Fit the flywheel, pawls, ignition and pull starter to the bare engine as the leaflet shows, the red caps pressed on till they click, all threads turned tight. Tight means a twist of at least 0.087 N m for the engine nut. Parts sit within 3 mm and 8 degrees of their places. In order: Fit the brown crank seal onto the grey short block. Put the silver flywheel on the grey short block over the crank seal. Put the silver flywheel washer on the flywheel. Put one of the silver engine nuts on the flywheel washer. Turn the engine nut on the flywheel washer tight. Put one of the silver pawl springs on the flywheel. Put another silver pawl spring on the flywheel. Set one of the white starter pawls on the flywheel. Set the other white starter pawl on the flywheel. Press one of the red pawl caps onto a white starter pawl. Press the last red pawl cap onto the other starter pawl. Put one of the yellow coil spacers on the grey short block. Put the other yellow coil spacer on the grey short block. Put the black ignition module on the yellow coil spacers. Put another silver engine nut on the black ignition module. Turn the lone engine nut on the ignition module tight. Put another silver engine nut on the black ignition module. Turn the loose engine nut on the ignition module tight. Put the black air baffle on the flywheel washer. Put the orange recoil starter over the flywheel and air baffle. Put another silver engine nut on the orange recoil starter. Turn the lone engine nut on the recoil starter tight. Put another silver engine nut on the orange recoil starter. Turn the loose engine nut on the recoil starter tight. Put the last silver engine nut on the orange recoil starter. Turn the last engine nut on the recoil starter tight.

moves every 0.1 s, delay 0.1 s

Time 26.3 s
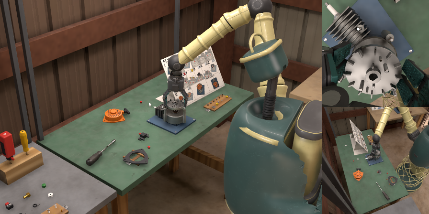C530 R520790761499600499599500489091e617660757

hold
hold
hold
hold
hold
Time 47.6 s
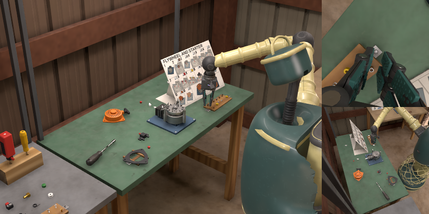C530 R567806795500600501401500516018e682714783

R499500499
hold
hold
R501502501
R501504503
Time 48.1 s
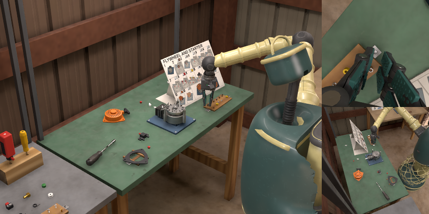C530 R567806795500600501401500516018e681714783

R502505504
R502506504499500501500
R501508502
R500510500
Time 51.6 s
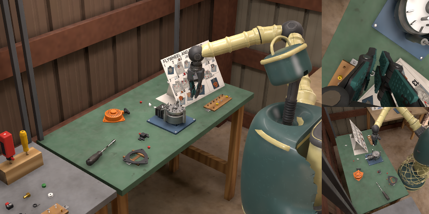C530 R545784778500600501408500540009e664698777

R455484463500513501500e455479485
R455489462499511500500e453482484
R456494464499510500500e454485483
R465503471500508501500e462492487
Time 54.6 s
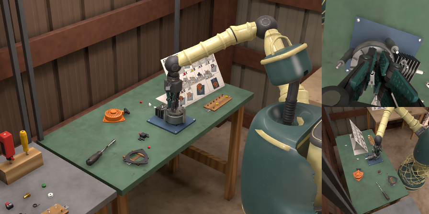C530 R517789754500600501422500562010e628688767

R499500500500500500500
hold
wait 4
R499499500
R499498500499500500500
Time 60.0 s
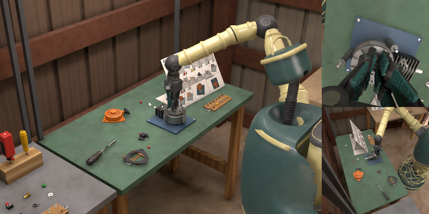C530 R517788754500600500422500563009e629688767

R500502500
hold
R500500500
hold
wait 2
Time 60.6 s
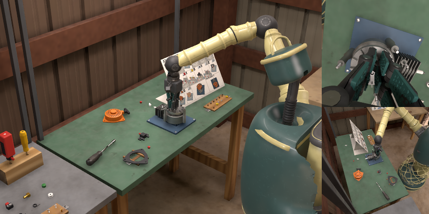C530 R517789754500600500422500563009e628688767

hold
hold
R500499500
R500498500
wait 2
R500500500
hold
R500500499
hold
R500499500500500500510
R500499500500500500505
R500499500
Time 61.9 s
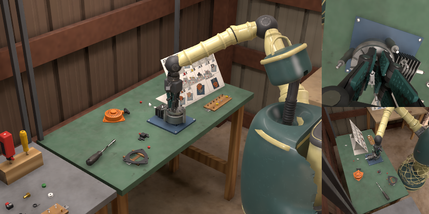C530 R517789755500600500422500563016e629688767

hold
hold
R499499500
R500500499
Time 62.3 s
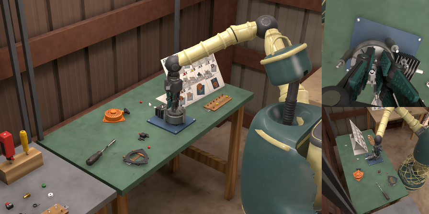C530 R517788755500600500422500563015e629688767

R501501495
R506502500
R518501518
R524500529e526507511
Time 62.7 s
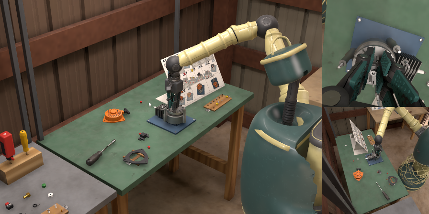C530 R518789755500600501422499563015e629687766

R513500522e514507508
R495500504e495503501
R477499479500500499500e476497492
R474499469e471494488
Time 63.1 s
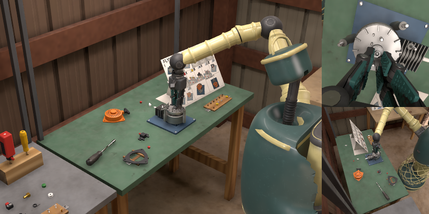C530 R521789761500600500422500563016e635690769

R487500478e484494492
R505500496e505498500
R522500519e524503509
R525500529e528506511
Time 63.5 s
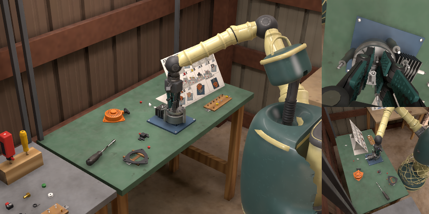C530 R518789755500600500422500562016e629688766

R513500521e514505507
R495500503e495502500
R478499480e477497492
R475499470e472494489
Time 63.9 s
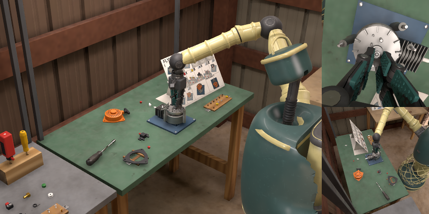C530 R521789761500600500422500563016e635689769

R486500478
R505500496
R522500519
R526499529
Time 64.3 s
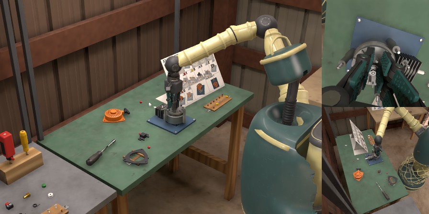C530 R518789755500600500422500563016e629687766

R514500522e516507508
R496500504e495504501
R478500480e475497492
R474499469e471493488
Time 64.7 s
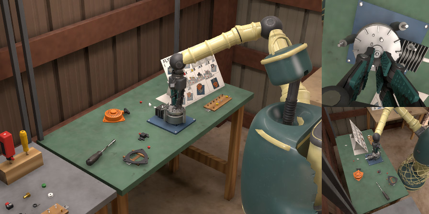C530 R521789761500600499422501563016e635690769

R486500477e484495492
R504500496e505499501
R522499520e525504509
R526499530e529506511
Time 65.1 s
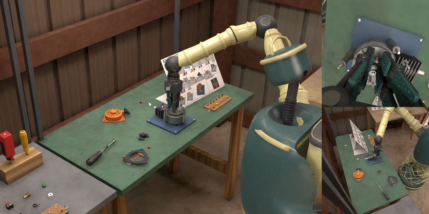C530 R518789755501600501422500563016e629688766

R514501521e515505507
R495501503e494501500
R477500480e475496492
R474499470e471494488
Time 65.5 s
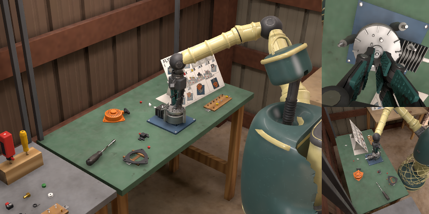C530 R521789761500600500422500563016e635690770

R486500477
R505501495
R523499520
R526499531
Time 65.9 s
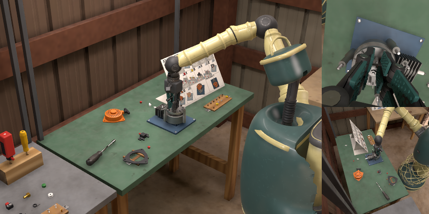C530 R518789755500600500422500562016e629688766

R514501522e515507509
R497501506
R478500481
R474499471
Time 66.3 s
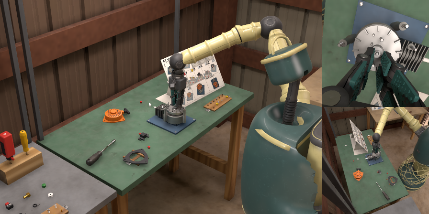C530 R522789761500600500422501563016e635690769

R487499482
R500500496
R504502501
R501503500
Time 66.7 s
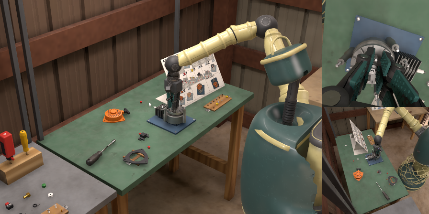C530 R517789755500600500422500563015e629687766

R500502499
R500501500e501503503
hold
hold
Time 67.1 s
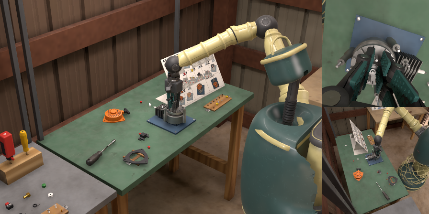C530 R517789755500600500422500563015e629688767

R500495500
R499490500500503500500
R498491502500519500500
R496497503501537500500e492486486
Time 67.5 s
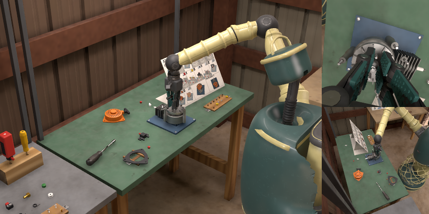C530 R517787755500600500426500567015e629687767

R495500505501545500500
R496500506500546500500
R498499506500545500500e490483481
R499499507501545500500e491484481
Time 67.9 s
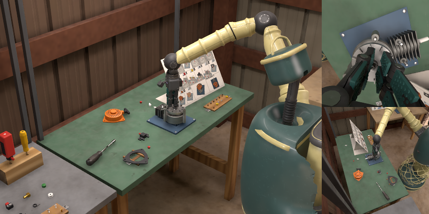C530 R516787758500600500484500599015e625680759

R501500507501545500500e491483480
R501499507500543500500e491483480
R501500504500526500500e494490488
R501501501
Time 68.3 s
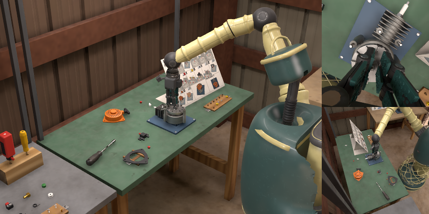C530 R516787761500600500548500588015e621672750

R500502500500501500500
R500501500
hold
hold
R502501502500516500500
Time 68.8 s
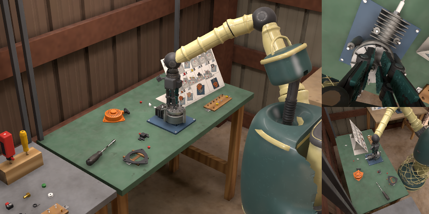C530 R516787761500600500548500587015e621672750

R503503503500529500500
R501503501500521500500
R500503500500507500500
hold
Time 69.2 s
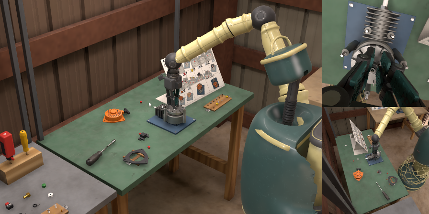C530 R516788762500600499570501571015e619669746

R501501500500500500486
R500500499
hold
hold
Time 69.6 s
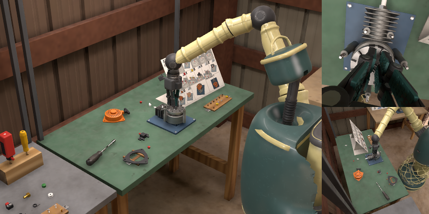C530 R517789762500600499571501570010e618669746

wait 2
R500500500501501500500
R501500501501507500500e499499497
R502500502500514500500
R502500502500517500500
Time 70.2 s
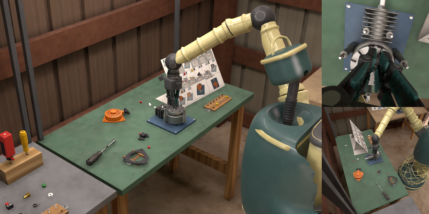C530 R517789762500600500574500567010e618669745

R502500502500516499500
R501500501500511499500
hold
hold
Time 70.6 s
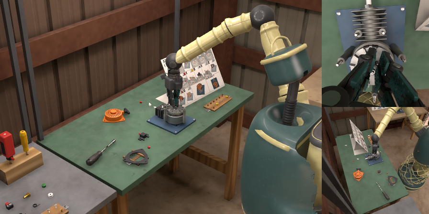C530 R517789763500600499587500550010e617667742

R500500500501500500510
R500500500501500500505
hold
hold
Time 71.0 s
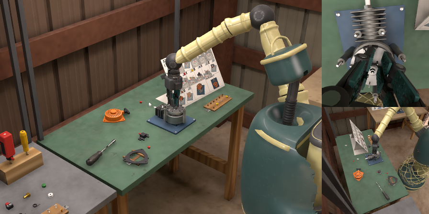C530 R517789763500600500587500549015e616667741

hold
hold
R501498500
R502488500500501500500
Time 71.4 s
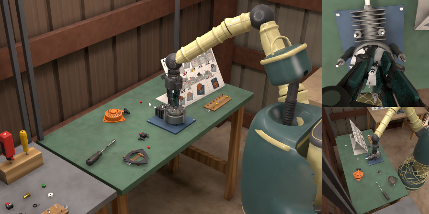C530 R517789763500600500587500549015e616667741

R505478503500504500500
R519473513500512500500e523488496
R534477523500520500504e531486496
R545486531500527500500e532486493
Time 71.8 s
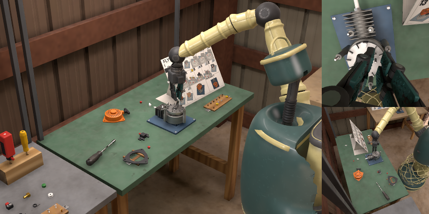C530 R523780767500600500593500538015e622663739

R550494534500532500500e529487492
R549501533500535500500e523489491
R548505532500536499500e516490490
R547509531500537499500e510492490
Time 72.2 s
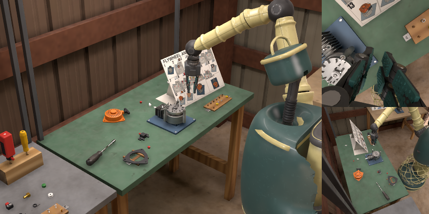C530 R545779782499600499599501489019e635658736

R545510531500537499500e506493491
R545511530501537499500e502495493
R545513530501537499500
R545517530500537499500
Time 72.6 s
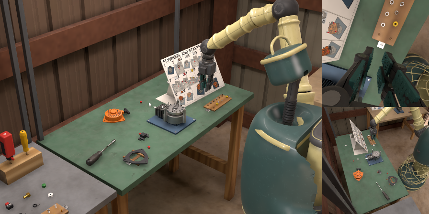C530 R565783795499600499578500437019e640655733

R546520531500536499500
R547523532501534499500e496506507
R545526530501531499500e497509512
R537530524501525499500e493511516
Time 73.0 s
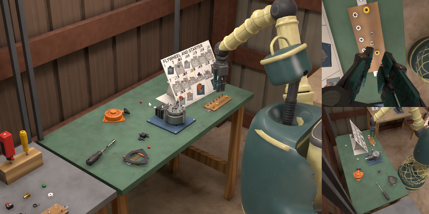C530 R585793810499600499535500406019e639656735

R526532518501519499500
R514528510501511499500
R505521503
R501511499
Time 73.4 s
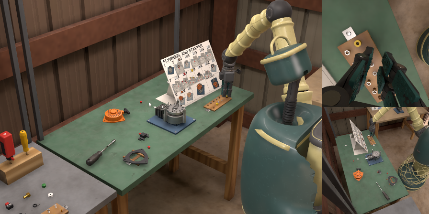C530 R595806817500600500511500401019e636661742

hold
R499499499
hold
hold
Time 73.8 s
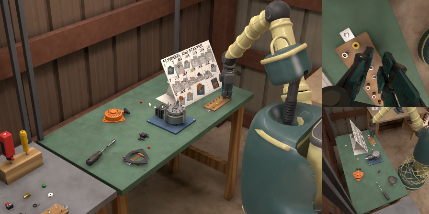C530 R595808816500600500511500401019e634663743

hold
hold
R499499499
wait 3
R498502500
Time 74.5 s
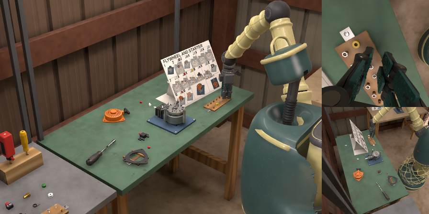C530 R595808816500600500511500401019e634663743

R497505501500501501500
R496506501
R497507501
R498508500
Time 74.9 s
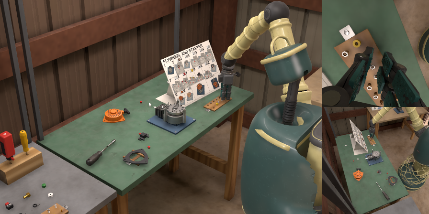C530 R594810817499600500511500401019e633664744

R499510499
R500507499
R500503500
hold
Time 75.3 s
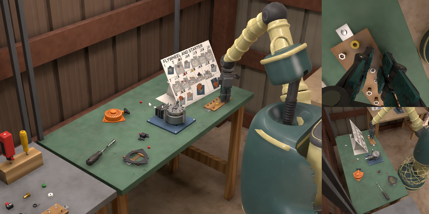C530 R593813817499600500511500401019e632666746

R500500499
R500500499500500500481
hold
hold
hold
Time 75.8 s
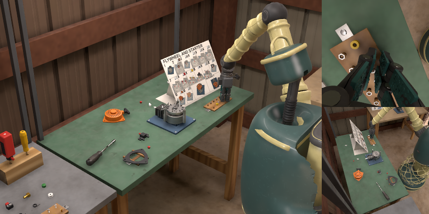C530 R593813817499600500511500401010e632666746

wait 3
R500498500
R500497500
R500494499
R500492499
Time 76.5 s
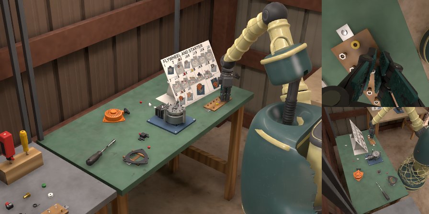C530 R593813817499600500511500401010e632666746

R500490499
R500489500e505496496
R500493500e504498498
Re501500499
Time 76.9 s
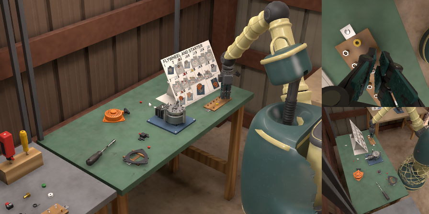C530 R593808817499600500511500401010e633664744

hold
hold
hold
Re512501506
Re524503511
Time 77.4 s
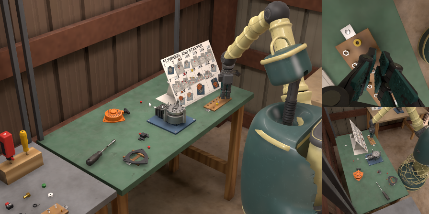C530 R593808817499600500511500401010e634664744

R500500500e529505512
Re530507513
Re530508513
Re530509513
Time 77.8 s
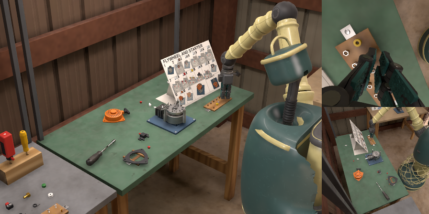C530 R593809817499600500510500401010e645666749

R499500499e530511514
Re530512514
Re530514514
Re531516514
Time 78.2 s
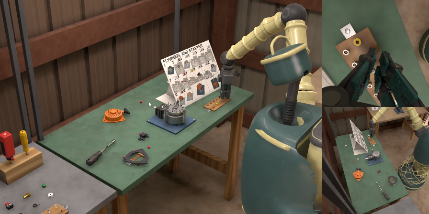C530 R593808817499600500510500401010e658670755

Re531518515
Re530520515
R499500499e530522515
Re530525515
